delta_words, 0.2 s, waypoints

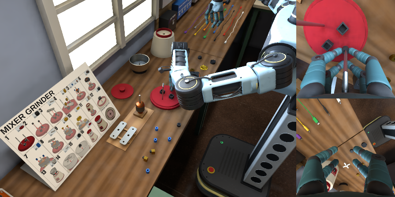R 382 614 1256, 0 100 0, 44 0 -90, 36, tips 19 -26 131, 19 26 131, -19 26 131, -19 -26 131. L 136 761 853, 0 100 -1, -11 1 99, 12, tips 19 13 131, 19 -15 131, -19 -6 130, -19 5 130. Base. Camera 815, 0 70 71, 100 0 0

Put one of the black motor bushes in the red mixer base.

R near 1 tipaway 0 open 1t500500500i500500500m500500500r500500500 L up 1 tipaway 1 close 12t500500500i500501500m500501499r500499500 B500500500
